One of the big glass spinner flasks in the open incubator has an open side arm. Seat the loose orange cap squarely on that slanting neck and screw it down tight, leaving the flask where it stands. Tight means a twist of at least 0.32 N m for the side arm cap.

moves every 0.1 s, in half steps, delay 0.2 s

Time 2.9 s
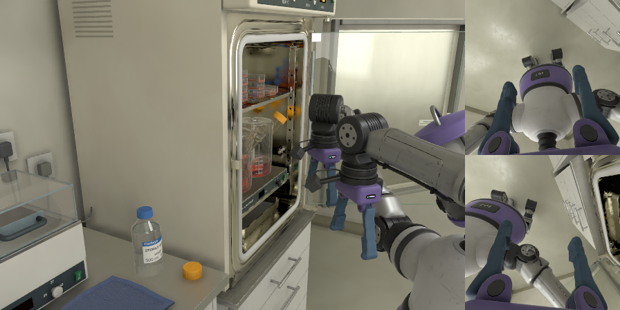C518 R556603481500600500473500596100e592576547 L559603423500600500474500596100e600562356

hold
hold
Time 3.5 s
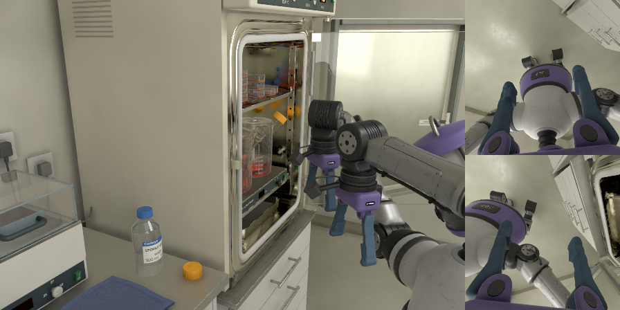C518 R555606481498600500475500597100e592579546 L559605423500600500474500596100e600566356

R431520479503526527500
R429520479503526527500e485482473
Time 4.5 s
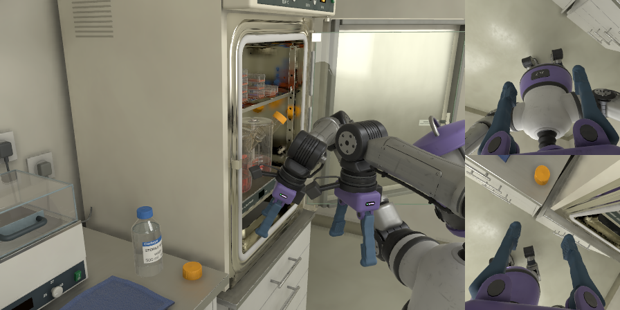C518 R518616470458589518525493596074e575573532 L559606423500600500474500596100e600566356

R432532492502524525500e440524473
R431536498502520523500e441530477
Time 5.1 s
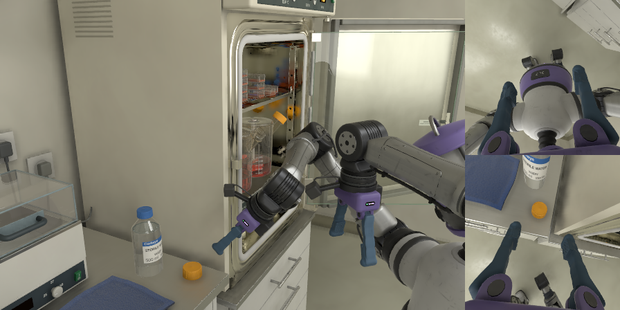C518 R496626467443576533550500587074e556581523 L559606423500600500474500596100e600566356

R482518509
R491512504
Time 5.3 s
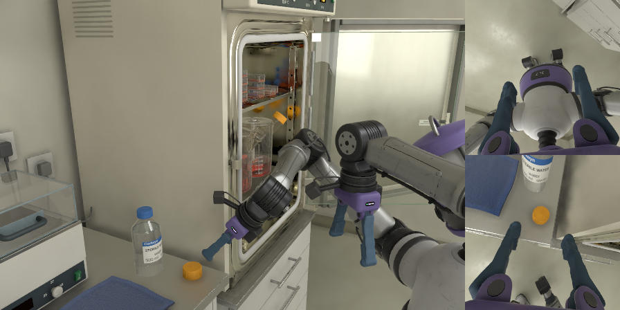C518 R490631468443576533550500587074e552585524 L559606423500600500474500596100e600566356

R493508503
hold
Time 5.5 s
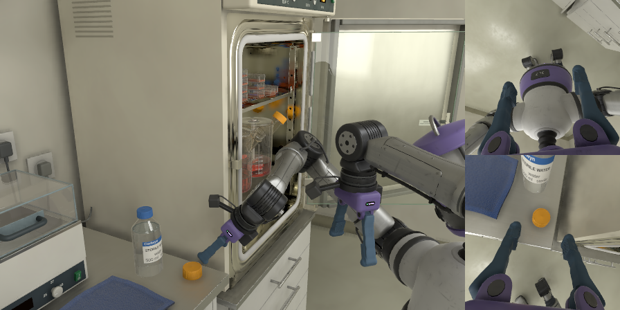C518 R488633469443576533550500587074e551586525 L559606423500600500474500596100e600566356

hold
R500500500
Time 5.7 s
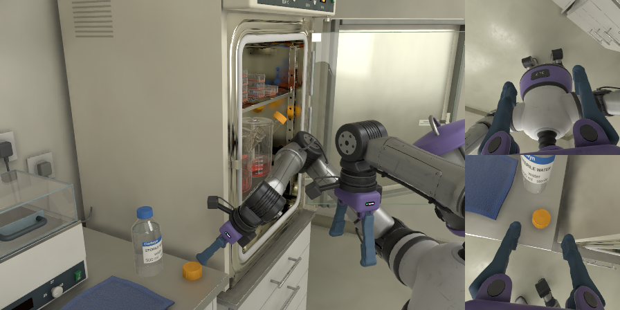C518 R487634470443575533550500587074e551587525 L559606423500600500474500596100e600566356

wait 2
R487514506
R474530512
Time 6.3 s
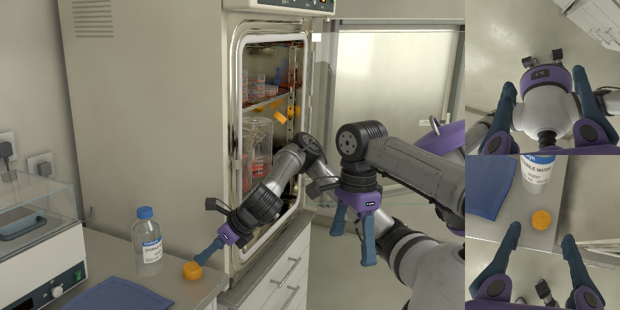C518 R485636471443575533550500587074e551587525 L559606423500600500474500596100e600566356

R460548521
R466542518500500500492e484528507
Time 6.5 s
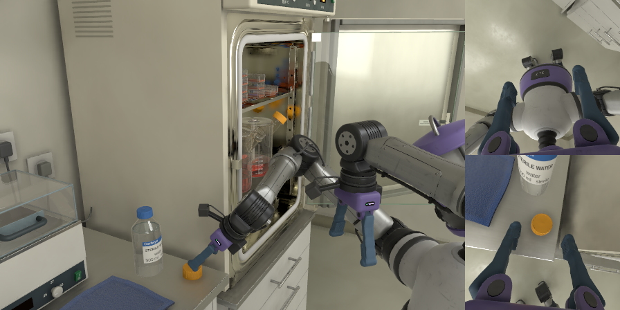C518 R481641473443575533550500586074e549589525 L559606423500600500474500596100e600566356

R475532514
R482522509
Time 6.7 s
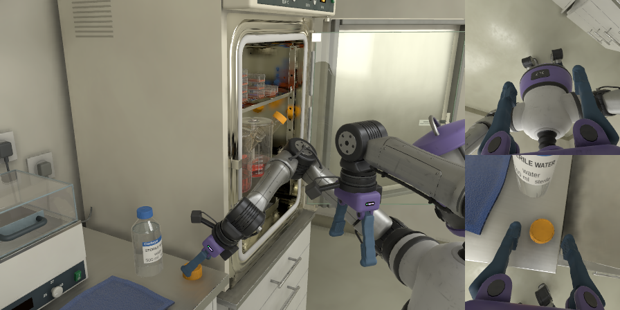C518 R476646475443575533550500586074e547592525 L559606423500600500474500596100e600566356

R491512506
R495508503
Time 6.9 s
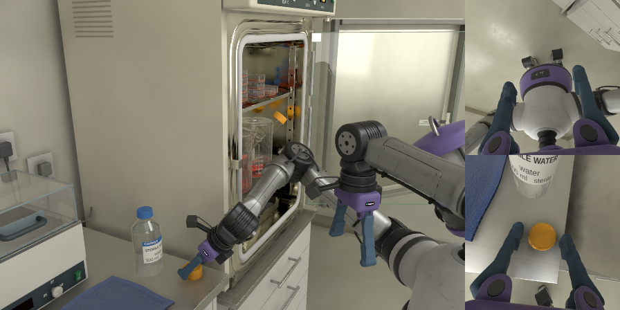C518 R474650476444575533551500586066e546595526 L559606423500600500474500596100e600566356

R498504502
hold
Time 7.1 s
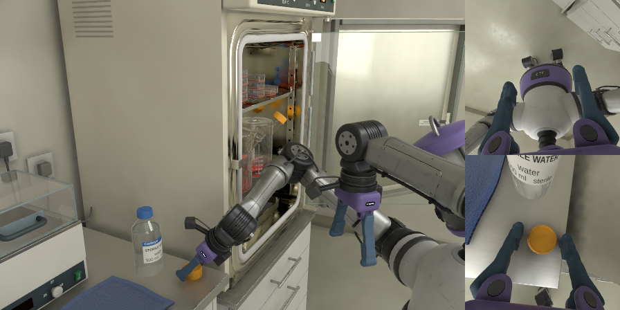C518 R473651477443575533550500586066e545595526 L559606423500600500474500596100e600566356

R500500500500500500464
hold
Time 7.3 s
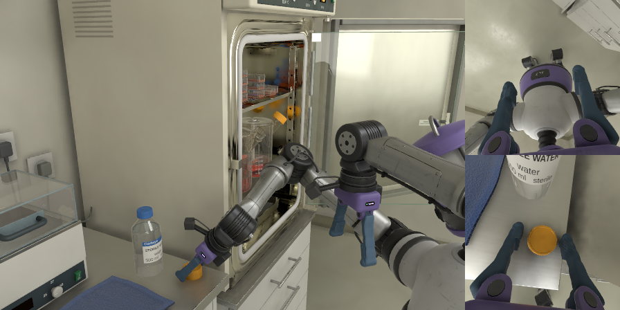C518 R473651477443575533550500586066e545595526 L559606423500600500474500596100e600566356

hold
hold
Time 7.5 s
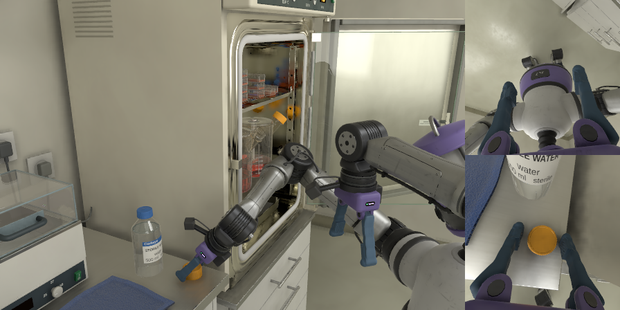C518 R473651477443575533550500586058e545595526 L559606423500600500474500596100e600566356

hold
hold
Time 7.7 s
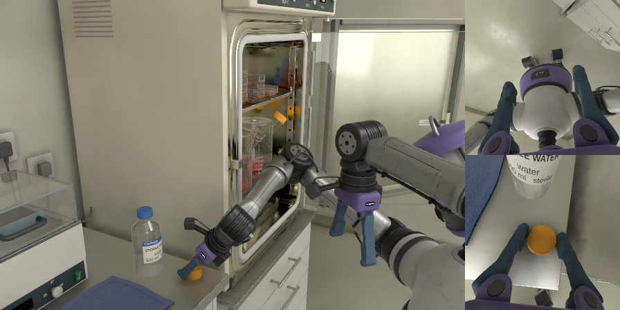C518 R473651477443575533550500586050e545595526 L559606423500600500474500596100e600566356

R507486495
R516470491
R527454483
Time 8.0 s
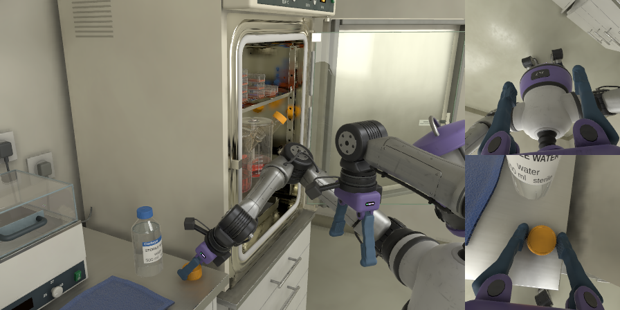C518 R473651477444576533551500586050e545595526 L559606423500600500474500596100e600566356

R538442478
R552432473502498500500e521470494
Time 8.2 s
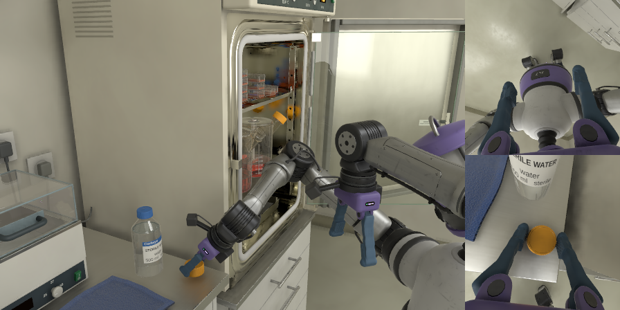C518 R475647476443575533550500586050e546594526 L559606423500600500474500596100e600566356

R561426466504496503500e524466492
R568428463506496503500e525462484
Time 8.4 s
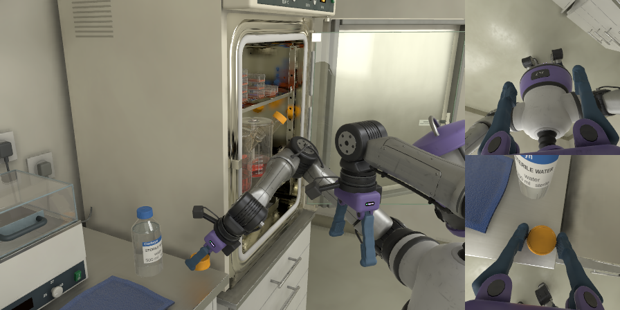C518 R480640473443575533550500587050e548591525 L559606423500600500474500596100e600566356

R571430464506496501500e527460483
R571430476506494501500e532464491
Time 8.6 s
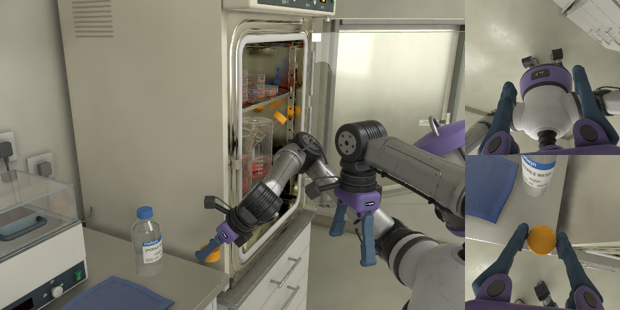C518 R487632469441574533548499588050e551587525 L559606423500600500474500596100e600566356

R570428492506494503500e540468505
R569428514506496503500e545476522
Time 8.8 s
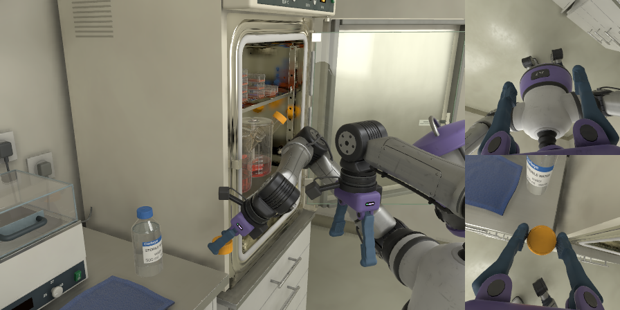C518 R495624465440573534547497588050e554583523 L559606423500600500474500596100e600566356

R565428534506496501500e547484535
R558430551506496501500e548494547
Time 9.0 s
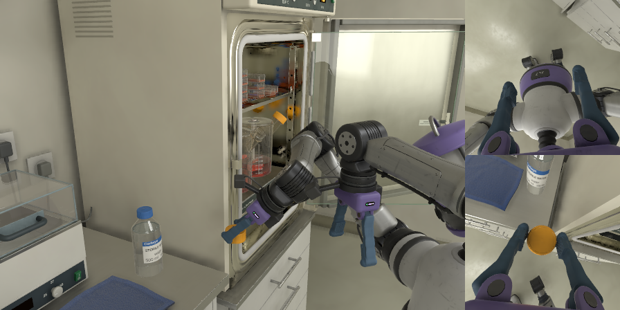C518 R503616465438571534544496589050e558579523 L559606423500600500474500596100e600566356

R552432562506496503500e551502554
R547436569506496503500e568498553
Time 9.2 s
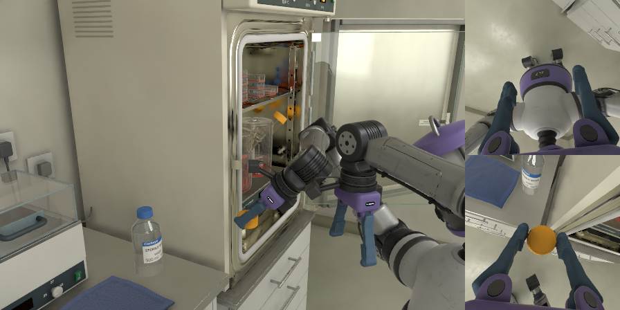C518 R510608470437570534543495590050e563577527 L559606423500600500474500596100e600566356

R546436571506494501500e583492549
R546436571506494501500e583498545
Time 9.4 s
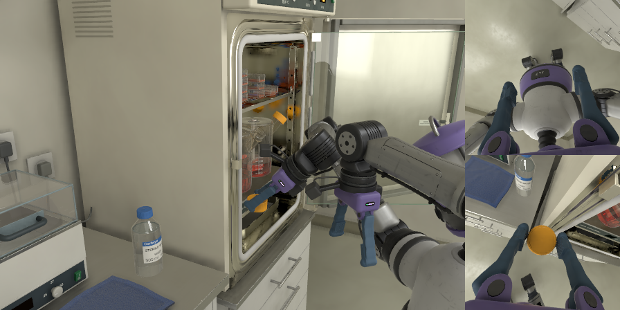C518 R516601477436568534541494591050e569577533 L559606423500600500474500596100e600566356

R544436573508496503500e584502539
R540436574508496503500e587504534
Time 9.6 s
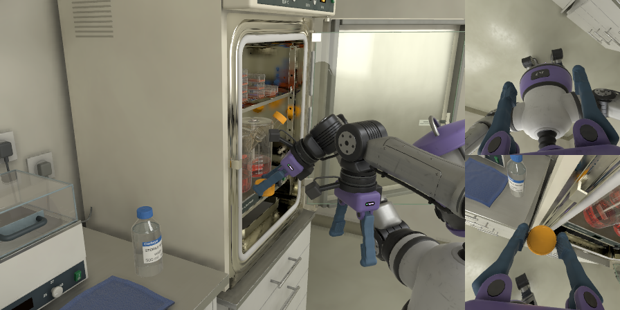C518 R521594485434567534539492592050e578577539 L559606423500600500474500596100e600566356

R540436574506496503500e578508530
R537436576506496503500e568514528
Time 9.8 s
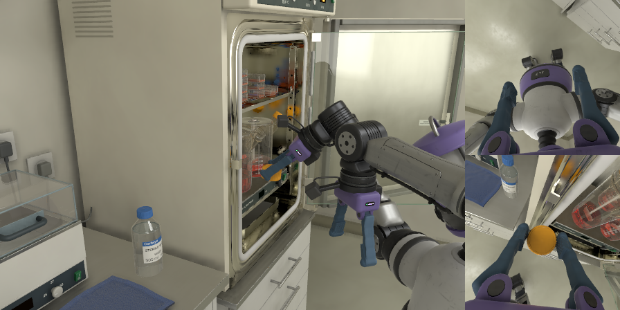C518 R525587493433566534537490592050e587577543 L559606423500600500474500596100e600566356

R533438577508496503500e563514521
R531438579508496503500e558514516
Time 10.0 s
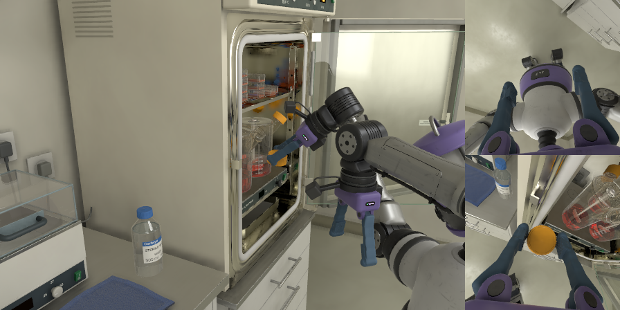C518 R530580501431564534535489593050e596578547 L559606423500600500474500596100e600566356

R531436579508496503500e557512512
R529436578506496503500e543514510
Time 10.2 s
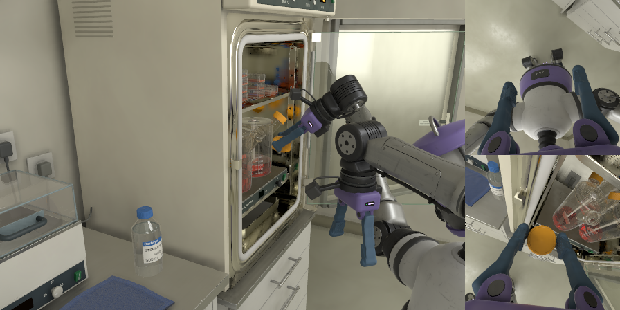C518 R533573510430563534534487593050e603580550 L559606423500600500474500596100e600566356

R527436578506496503500
R524444569508496503500
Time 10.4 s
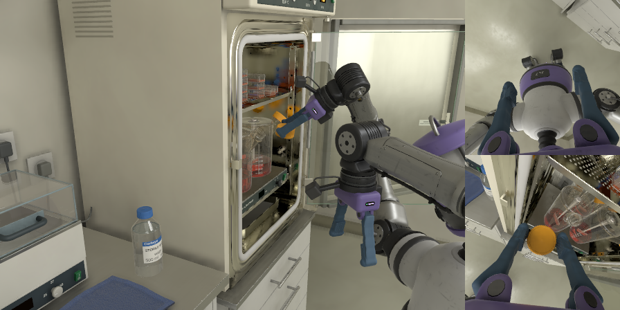C518 R537566519429561534532485594050e609582551 L559606423500600500474500596100e600566356

R520454558506496501500
R516464546504498501500
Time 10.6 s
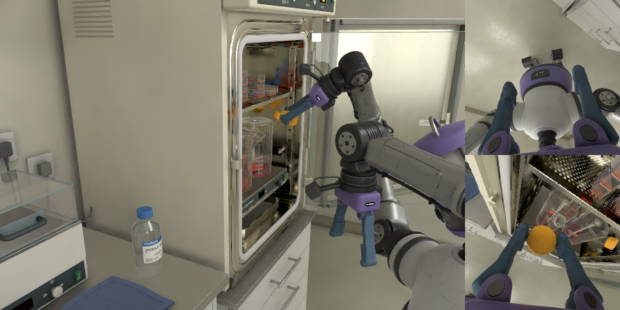C518 R539559527427560533530484594050e612583553 L559606423500600500474500596100e600566356

R510474534504500503500
R506484521504500503500
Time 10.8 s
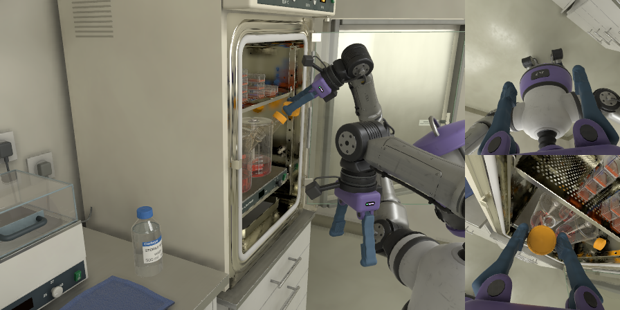C518 R542554533427559533528482594050e613584553 L559606423500600500474500596100e600566356

R506488513
R503494507
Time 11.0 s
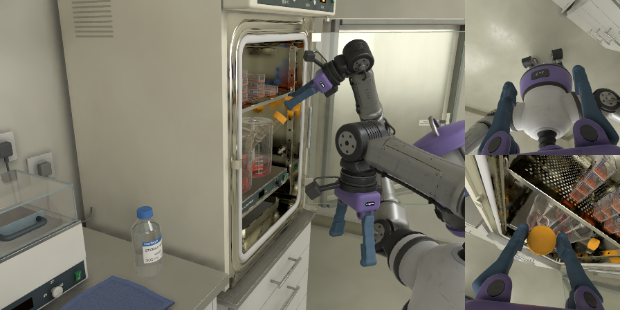C518 R543552536426558534529481594050e614584553 L559606423500600500474500596100e600566356

R501496504
hold
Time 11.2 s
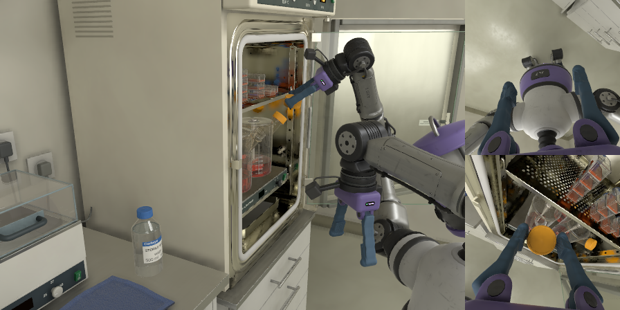C518 R543551537426558534528481594050e614585553 L559606423500600500474500596100e600566356

hold
hold
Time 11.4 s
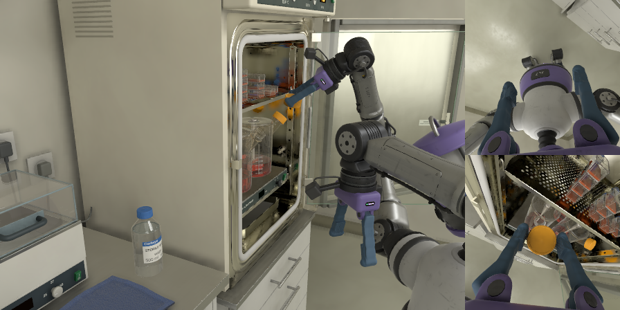C518 R543550538426558534528481594050e614584553 L559606423500600500474500596100e600566356

R491510504503498509500e506516513
R482520511505496515500e512534526
R474530518506494521500e503554539
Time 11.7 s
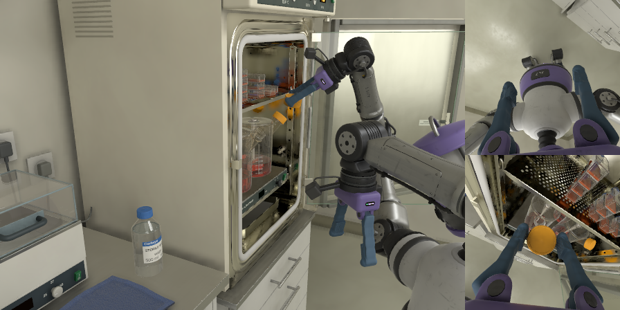C518 R543550538426558534528481594050e614584553 L559606423500600500474500596100e600566356

R468538519507494528500
R464540520509494530500
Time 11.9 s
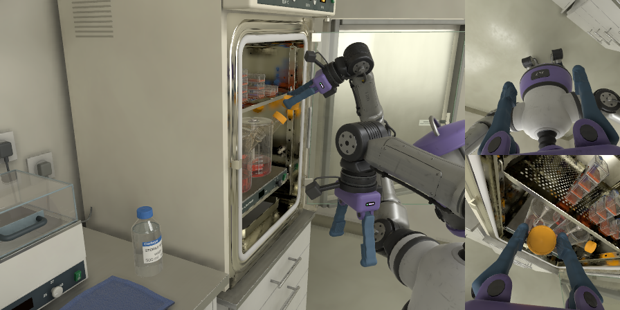C518 R541553539422553534528481594050e615588556 L559606423500600500474500596100e600566356

R464538520509494530500
R466538518509492528500
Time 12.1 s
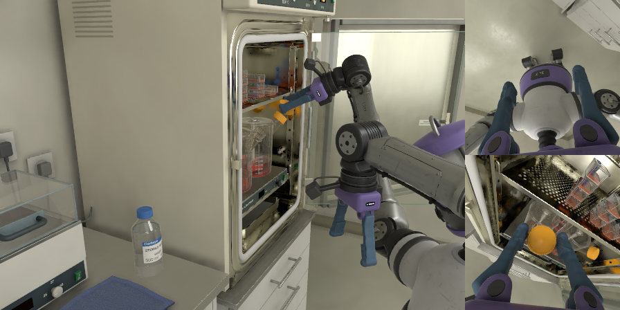C518 R538557541416543534528481594050e614596561 L559606423500600500474500596100e600566356

R468538519509494528500
R468538519507496519500
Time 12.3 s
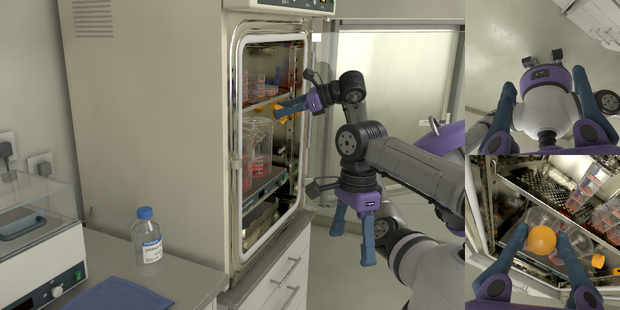C518 R534561543411532533528481594050e610606567 L559606423500600500474500596100e600566356

R471536515504498511500
R476528510
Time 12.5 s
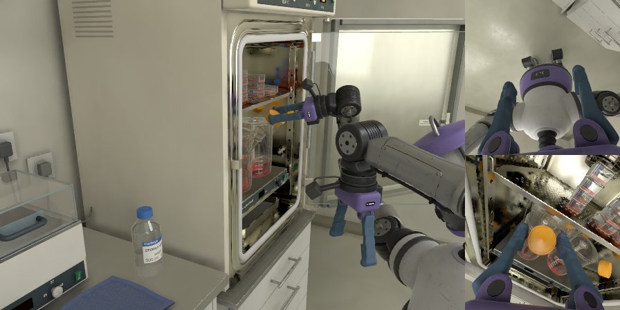C518 R530565545407521531527481594050e601619571 L559606423500600500474500596100e600566356

R482524509
R490518508
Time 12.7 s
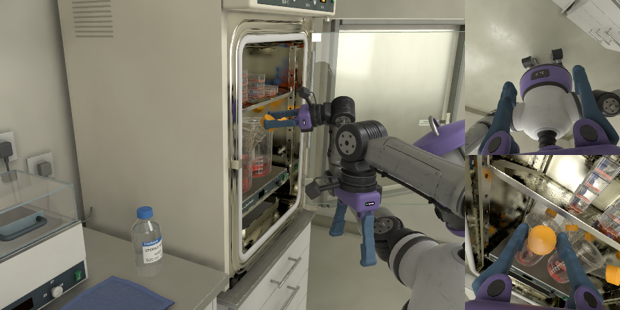C518 R527569547406516530527480594050e590628571 L559606423500600500474500596100e600566356

R493510505e473516491
R497504504e494506501
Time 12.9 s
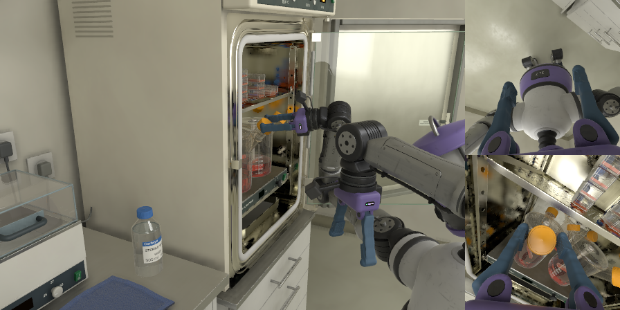C518 R525571548406516530527480594050e582633569 L559606423500600500474500596100e600566356

Re502502500
hold
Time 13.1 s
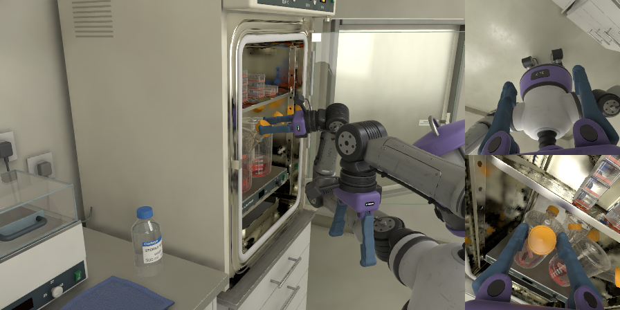C518 R524573548406516531527480594050e578635568 L559606423500600500474500596100e600566356

R500500500
hold
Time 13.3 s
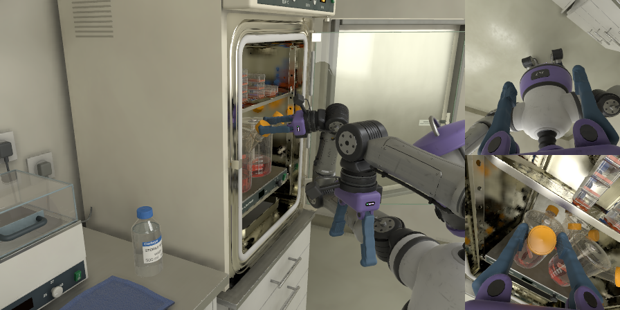C518 R524573549406516531528480594050e578636568 L559606423500600500474500596100e600566356

R496504499
R493506503e486512498
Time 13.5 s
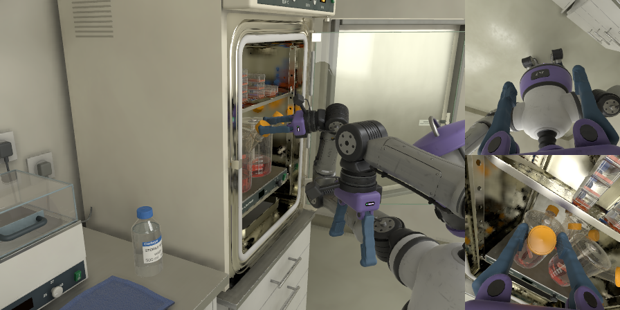C518 R524573549406516531528480594050e578635568 L559606423500600500474500596100e600566356

R493508503e486514498
R495508503e491512496
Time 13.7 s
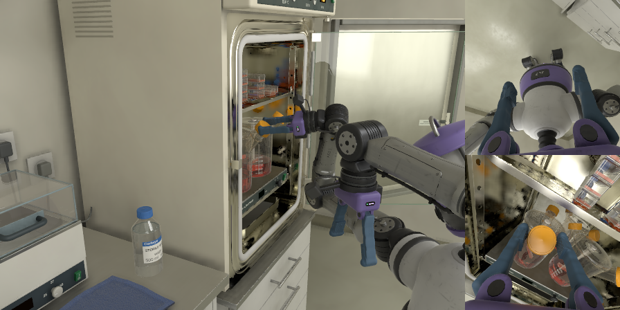C518 R524573549406516531527480594050e578636568 L559606423500600500474500596100e600566356

R493508503e492512497 Le500500500
R493508505e494512497
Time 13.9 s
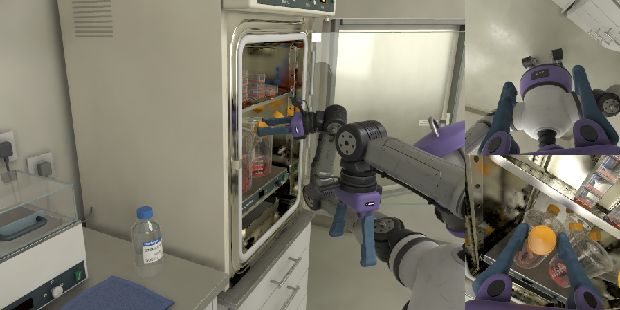C518 R523574549406516531527480594050e576637567 L559606423500600500474500596100e600567356

R495508503e494512497
R495508503e496512497
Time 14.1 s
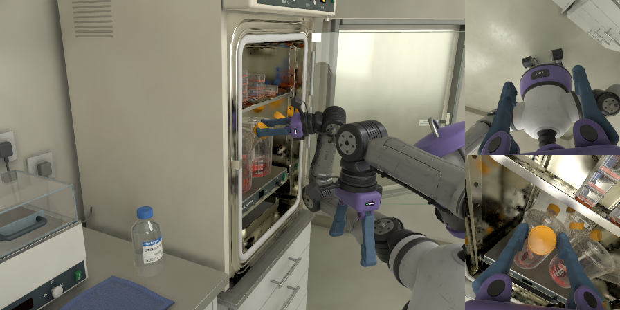C518 R522575549406516531527480594050e575638567 L559605423500600500474500596100e600567356

R495506503e500508498
R495506503e502508500
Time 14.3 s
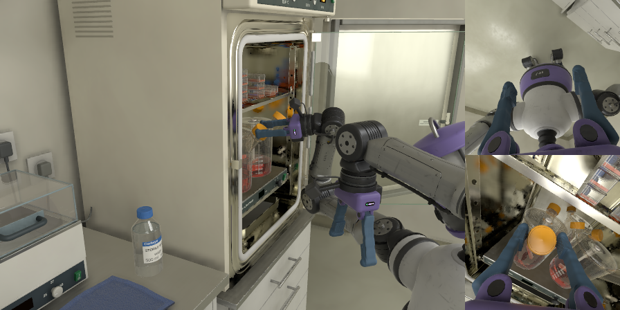C518 R522576550406516531527480594050e574640566 L559606423500600500474500596100e600567356

R493506503e498508500
R498500500e498496500
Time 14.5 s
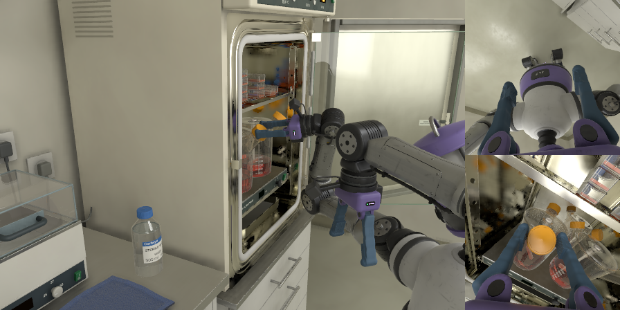C518 R522576550406516531528480594048e575641566 L559605423500600500474500596100e600566356

Re500494500
R498500500500500500500
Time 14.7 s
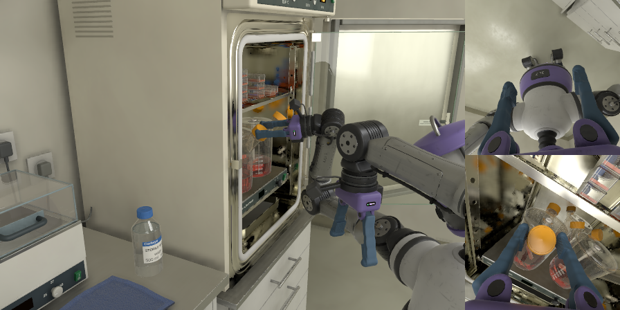C518 R522576550406515531528480594048e574641566 L560606423500600500474500596100e600566356

hold
L500498500
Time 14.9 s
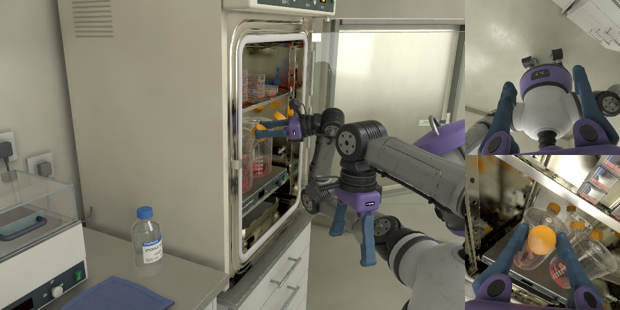C518 R522576550406516531528480594048e574640566 L559606423500600500474500596100e600566356

hold
hold
